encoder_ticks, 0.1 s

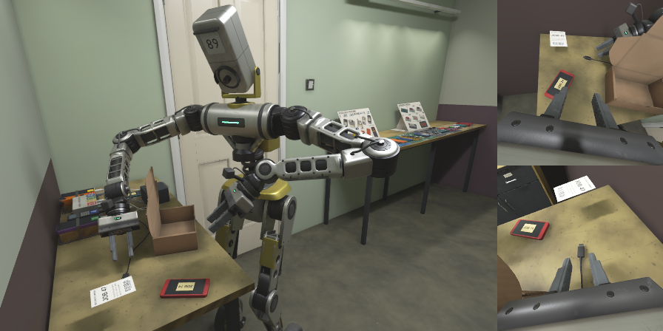R joints 67 48 -96 93 -95 23 -16, 521 -116 53, 41 60 -69, 83 -56 0, 32. L joints 59 70 -83 139 -144 40 41, 383 119 154, 54 -54 -64, -71 -71 0, 46. Torso joints 438. Base. Camera 892 573 523, -80 -52 -29, -53 85 -3
2812,2592,961,3105,965,2307,1868,32,2716,2839,1101,3627,407,2504,2510,46,438,0,0,2048

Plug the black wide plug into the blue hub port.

2807,2542,940,3052,951,2281,1888,32,2716,2839,1101,3627,407,2503,2510,46,438,0,0,2048
